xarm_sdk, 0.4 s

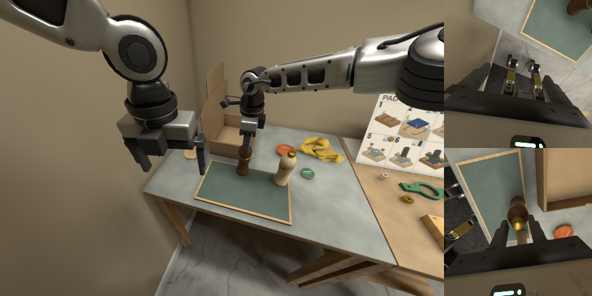R 522 -51 170, 0 0 -100, 99 -15 0, 41. L 320 121 268, 0 0 -100, 0 -100 0, 110. Base. Camera 123 6 508, 74 5 -67, 7 -100 0
right.set_servo_cartesian([521.7, -51.4, 170.0, 179.9, -0.1, 81.2])
right.set_gripper_position(315)
left.set_servo_cartesian([319.5, 120.7, 267.7, 180.0, 0.0, 0.0])
left.set_gripper_position(850)
base.move(0.0, 0.0, 0.0)

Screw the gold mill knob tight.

right.set_servo_cartesian([521.9, -51.7, 170.3, 179.9, -0.1, 130.6])
left.set_servo_cartesian([319.5, 120.7, 267.6, 180.0, 0.0, 0.0])
base.move(0.1, 0.0, 0.0)
